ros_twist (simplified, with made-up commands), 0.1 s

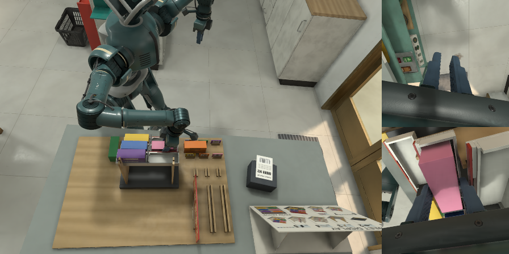R 404 -356 168, -23 -13 -96, 47 -88 1, 43. L 300 168 321, -1 -1 -100, -8 100 -1, 16. Base. Camera 651 -786 1086, -18 52 -84, 89 44 9

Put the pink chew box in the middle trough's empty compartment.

right_twist: {linear: {x: -0.001, y: 0.004, z: 0.115}, angular: {x: 0.01, y: -0.04, z: 0.00}}
right_gripper: {position: 0.043}
left_twist: {linear: {x: 0.000, y: 0.000, z: 0.000}, angular: {x: 0.00, y: 0.00, z: 0.00}}
left_gripper: {position: 0.016}
cmd_vel: {linear: {x: 0.000, y: 0.000}, angular: {z: 0.00}}
